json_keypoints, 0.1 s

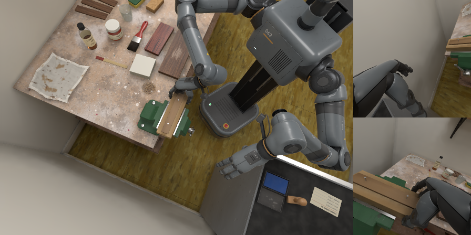R 550 -78 1023, 26 18 -95, 53 -85 -1, 42, tips 16 8 124, 27 86 125, 6 45 64, -14 43 56. L 547 262 1142, 0 0 -100, -100 0 0, 96, tips 17 13 122, 29 -106 123, 6 -107 125, -18 -107 121. Camera 774 172 1853, -19 -21 -96, -84 55 4
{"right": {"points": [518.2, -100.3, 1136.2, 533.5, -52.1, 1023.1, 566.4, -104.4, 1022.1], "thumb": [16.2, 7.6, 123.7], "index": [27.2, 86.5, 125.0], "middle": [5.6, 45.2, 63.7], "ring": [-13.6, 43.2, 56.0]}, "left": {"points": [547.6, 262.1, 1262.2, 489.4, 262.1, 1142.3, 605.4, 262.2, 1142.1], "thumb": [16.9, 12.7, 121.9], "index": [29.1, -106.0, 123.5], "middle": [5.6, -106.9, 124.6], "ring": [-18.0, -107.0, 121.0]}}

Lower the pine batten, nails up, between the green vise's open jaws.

{"right": {"points": [517.3, -100.5, 1121.2, 538.0, -58.8, 1008.3, 562.4, -98.0, 1007.7], "thumb": [24.1, 51.7, 112.6], "index": [23.2, 43.5, 113.5], "middle": [5.6, 45.0, 63.4], "ring": [-13.5, 43.2, 55.9]}, "left": {"points": [546.9, 262.0, 1262.6, 488.7, 262.0, 1142.6, 604.7, 262.0, 1142.5]}}
